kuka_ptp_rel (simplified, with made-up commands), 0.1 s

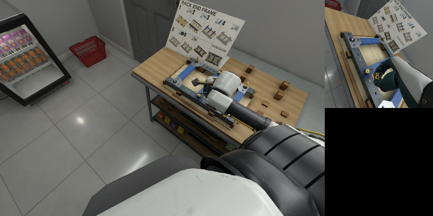R joints -21 52 122 14 -71 63, 368 -431 125, 0 0 -100, 84 -54 0, 8, tips 15 35 124, 24 58 125, 6 58 125, -10 42 56, -22 42 51. Torso joints 440. Base. Head -26 57. Camera 57 -37 709, 48 -23 -84, -44 -90 0

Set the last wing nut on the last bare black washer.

PTP_REL {A1 -0.51, A2 0.57, A3 0.08, A4 0.05, A5 0.44, A6 0.66}
GRIP(0.0)
SET_base({forward 9.1, left 2.6, turn_left 1.38})
